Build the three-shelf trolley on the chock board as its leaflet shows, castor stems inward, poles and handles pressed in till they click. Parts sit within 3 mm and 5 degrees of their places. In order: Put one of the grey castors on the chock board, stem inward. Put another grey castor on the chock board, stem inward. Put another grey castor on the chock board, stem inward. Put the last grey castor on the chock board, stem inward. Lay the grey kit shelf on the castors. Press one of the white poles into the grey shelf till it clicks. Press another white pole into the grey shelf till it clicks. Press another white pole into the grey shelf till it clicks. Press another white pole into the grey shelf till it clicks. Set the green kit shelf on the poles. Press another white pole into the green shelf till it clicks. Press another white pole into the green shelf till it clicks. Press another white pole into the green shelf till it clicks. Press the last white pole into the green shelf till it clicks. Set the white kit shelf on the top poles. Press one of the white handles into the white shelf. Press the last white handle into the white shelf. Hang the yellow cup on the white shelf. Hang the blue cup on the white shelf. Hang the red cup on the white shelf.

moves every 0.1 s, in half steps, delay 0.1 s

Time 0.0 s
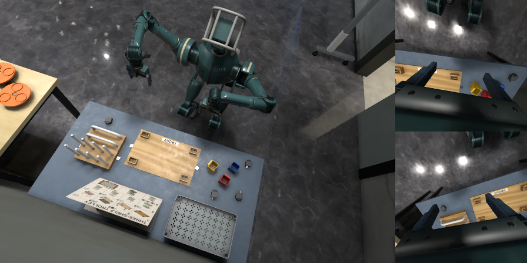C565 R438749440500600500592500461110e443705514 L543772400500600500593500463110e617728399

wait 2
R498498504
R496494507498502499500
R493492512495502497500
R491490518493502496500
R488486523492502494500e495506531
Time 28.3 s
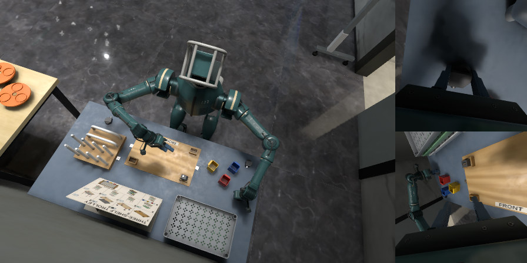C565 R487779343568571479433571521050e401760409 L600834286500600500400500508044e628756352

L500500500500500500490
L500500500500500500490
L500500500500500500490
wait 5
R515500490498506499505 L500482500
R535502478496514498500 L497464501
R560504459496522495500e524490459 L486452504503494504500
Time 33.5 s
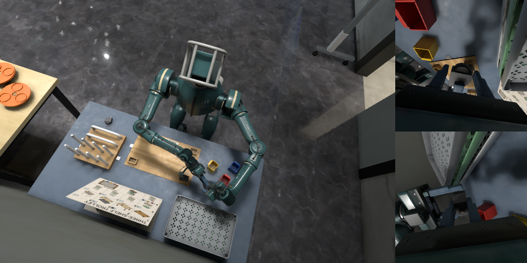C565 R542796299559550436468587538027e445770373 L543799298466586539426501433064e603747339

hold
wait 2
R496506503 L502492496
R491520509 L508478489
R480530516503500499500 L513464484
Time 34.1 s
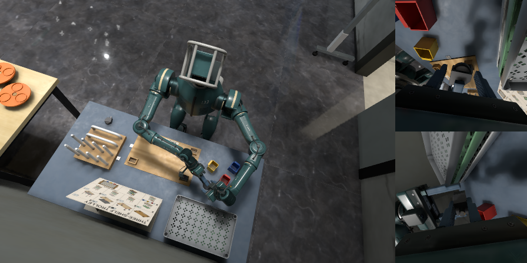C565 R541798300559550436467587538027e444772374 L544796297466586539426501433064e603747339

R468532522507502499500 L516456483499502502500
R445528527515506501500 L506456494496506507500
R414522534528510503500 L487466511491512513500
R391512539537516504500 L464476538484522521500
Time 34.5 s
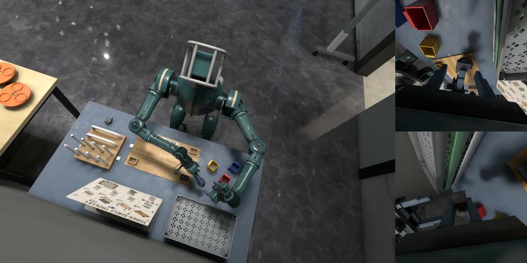C565 R529804306556557440469581549027e434772378 L545788296464585537423495436064e603744339

R383506542539518503500 L445480561477532531500
R378502542540520506500 L429482578470540539500
R377500543540522506500 L421482589464542542500
R375498542539524507500 L416482594461544543500
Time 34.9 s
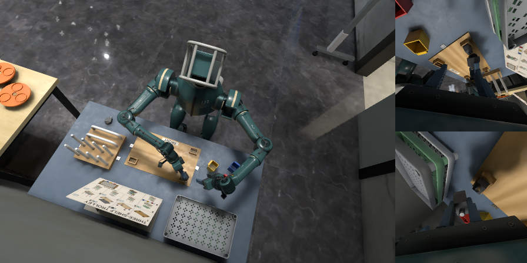C565 R503805315545575451477563574027e418766388 L530784311451582531415463464064e613745343

R375500542538526509500 L416480594460544542500e525506513
R376498541537528511500e456468545 L419484588459540539500
R375496542537528511500e461464543 L427486581461536536500
R374496542536528513500 L440488566466530530500
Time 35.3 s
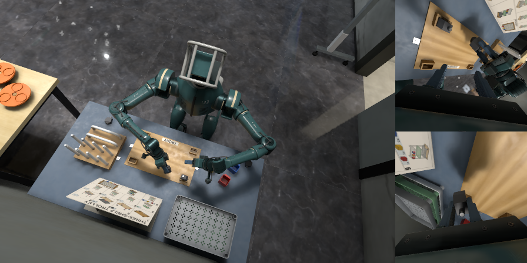C565 R476804324531589466490539592027e408760398 L513780330437574523424435505064e617746345

R374498542535530514500 L458494545475520521500
R374496542533532515500 L474494527486510513500
R373496543532532517500
R374498542529532518500e482478534 Le498502499
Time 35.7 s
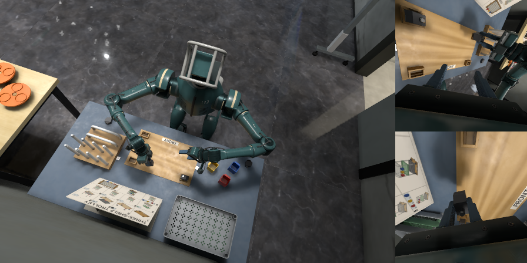C565 R449804334515597483510515598027e402756407 L507779337432571521432429521064e616747344

R380500538526532519500e486480526 L500500500
R399504532523526517500e491488518
R426512524518520514500e493494512 Le500502500
R454522514510512510500
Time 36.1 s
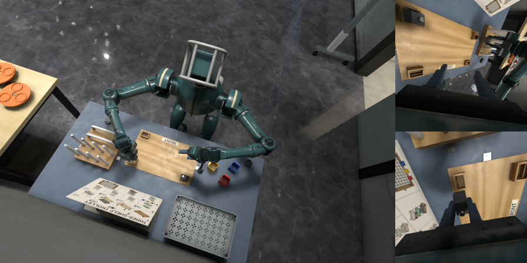C565 R428805341502600498528501596027e399753412 L507779337432570521433429520064e616747344

R478528507
R495522502
hold
hold
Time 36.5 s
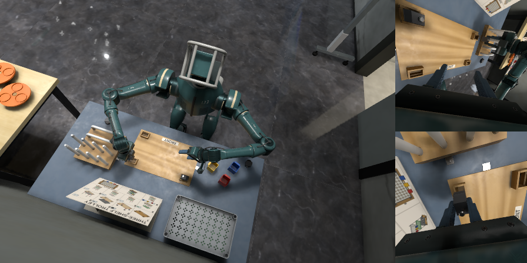C565 R425809341500600500530500595027e399755412 L507779337432570521432429520064e616747344

hold
R500500500
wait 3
R501500498495502504500
R503502499490502510500
R502510501488500514500
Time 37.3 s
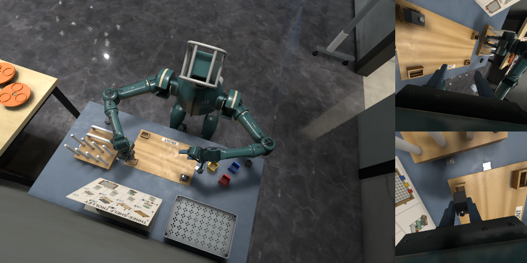C565 R425809341497600497530503595027e399755413 L507779337432570521432429520064e616747344

R502522501488500514500
R503534499
R501538498496500503500
R500534500
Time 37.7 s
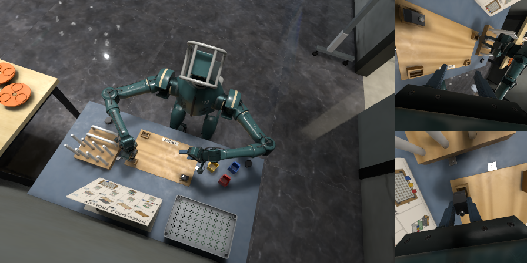C565 R425815341490599491530512595027e398757414 L507779337432570521432429520064e616747344

R500526500
R500514500
hold
hold
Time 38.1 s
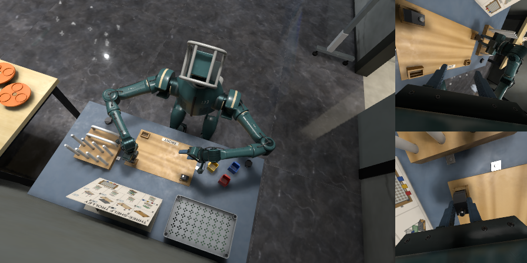C565 R425820341490599490530512595027e398759414 L507779337432570521432429520064e616747344

hold
R500502500
R500506500
R500508500
R500508500
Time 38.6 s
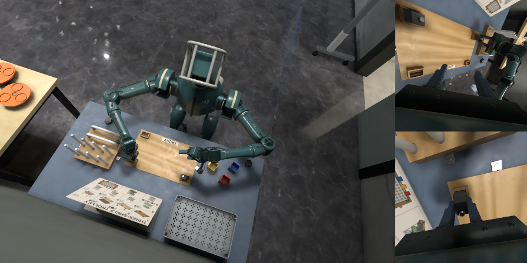C565 R425821341490599490530513595027e398759414 L507779337432570521432429520064e616747344

R502508501
R507504504
R509502505
R505506503505500496500
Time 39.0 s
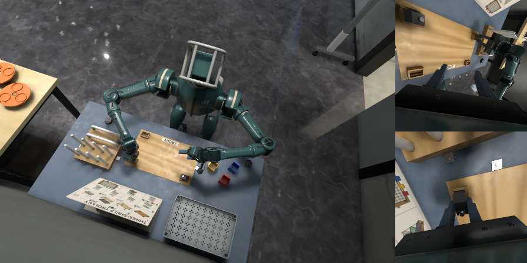C565 R426821341489599489530513595027e398760414 L507779337432570521432429520064e616747344

R504510502507500490500
R502512501510500490500
R500510500510500490500
R499510502510500490500
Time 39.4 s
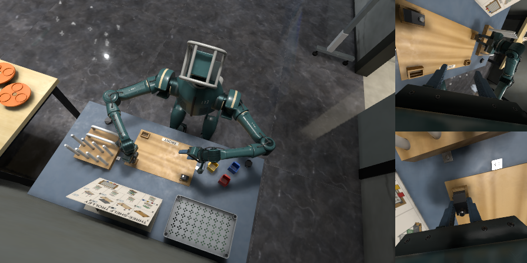C565 R426823341495600495530506595027e399761413 L507779337432570521432429520064e616747344

R500510500507500490500
R498510499506500492500
hold
hold
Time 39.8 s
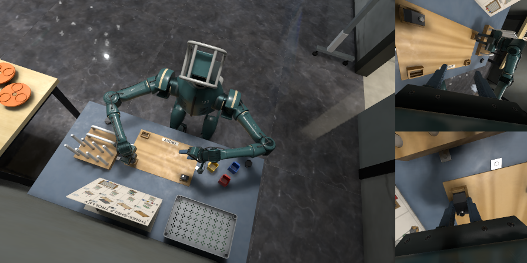C565 R426824341501600499530501595027e399761412 L507779337432570521433429520064e616747344

R500500500
hold
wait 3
R500500500500500500538
hold
